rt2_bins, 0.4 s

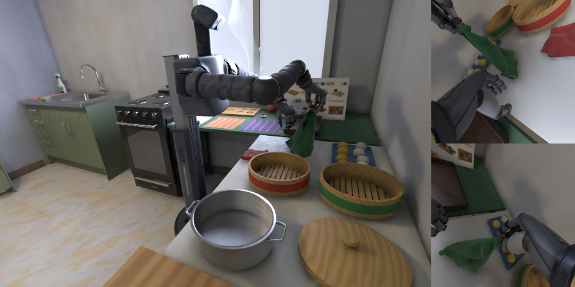R 544 73 223, 0 0 -100, 83 56 0, 0, tips 15 52 120, 24 56 125, 4 51 122, -12 51 122, -28 53 109. L 406 208 88, -1 1 -100, -74 68 1, 35, tips 15 -22 124, 21 -72 125, 4 -71 125, -13 -72 122, -28 -74 109. Base. Camera 528 -1026 521, -38 84 -39, 92 38 -8

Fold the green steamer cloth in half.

0 136 132 128 128 127 121 255 128 128 128 128 128 128 128 128 128 128 128 128 128 128 128 128 128 128 128 128 128 164 128 128 128 128 128 128 128 128 128 128 128 128 128 128 128 128 128 128
